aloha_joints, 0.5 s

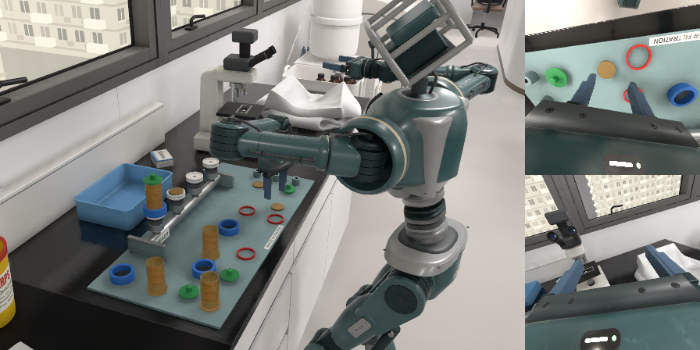R joints 70 103 -69 127 2 -24 -88, 492 -428 1195, 100 1 -1, 1 -100 1, 110. L joints 95 33 -105 116 -91 77 -103, 378 93 923, -1 -1 -100, 9 100 -1, 57. Torso joints 404. Base. Camera -373 1225 1662, 51 -73 -45, -81 -59 3
[1.659, 0.576, -1.832, 2.017, -1.589, 1.339, -1.797, 0.52, 1.226, 1.800, -1.211, 2.216, 0.034, -0.423, -1.529, 1.00, 0.404, 0.000, 0.000, 0.000]

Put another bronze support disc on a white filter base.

[1.628, 0.548, -1.844, 2.016, -1.620, 1.315, -1.790, 0.52, 1.226, 1.800, -1.212, 2.216, 0.033, -0.422, -1.529, 1.00, 0.404, 0.000, 0.000, 0.000]
